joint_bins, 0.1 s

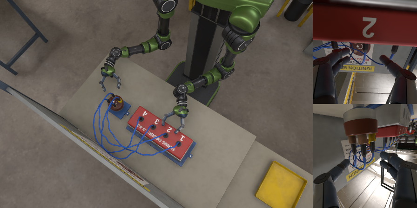R joints 32 -2 110 -112 44 26, 588 -288 1005, 66 75 -5, -75 66 1, 70, tips 0 -44 145, 12 43 147, -12 43 147. L joints -25 -8 115 -82 -66 -20, 596 159 1008, 100 1 -3, -1 100 2, 70, tips 0 44 145, 12 -43 147, -12 -43 147. Torso joints 586. Base. Camera 839 330 2313, -23 -23 -95, -57 82 -6

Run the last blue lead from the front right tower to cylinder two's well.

136 130 135 121 143 131 142 128 128 128 128 128 128 128 128 128 124 124 142 135 119 112 142 128 128 128 128 128 128 128 128 128 128 128 128 128
